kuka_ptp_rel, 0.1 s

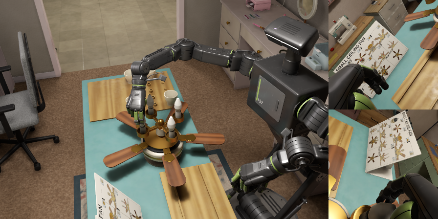R joints 98 46 -91 72 112 -64 -30, 578 -226 270, -1 -1 -100, 59 81 -2, 26, tips 15 26 124, 24 66 125, 6 67 125, -10 40 61, -21 40 55. L joints 118 77 -92 102 107 -77 -6, 432 346 368, 0 -1 -100, -82 57 -1, 48, tips 15 -15 124, 24 -78 125, 6 -79 126, -9 -40 66, -22 -39 60. Torso joints 459. Base. Camera 916 843 1220, -30 -72 -63, -91 41 -4

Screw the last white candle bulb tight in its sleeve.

R: PTP_REL {A1 1.94, A2 0.77, A3 -2.56, A4 4.25, A5 -7.18, A6 2.04, A7 14.89}
R: GRIP(11.2)
R: SET_little({little_x -0.3, little_y 1.1, little_z -1.2})
L: GRIP(48.6)
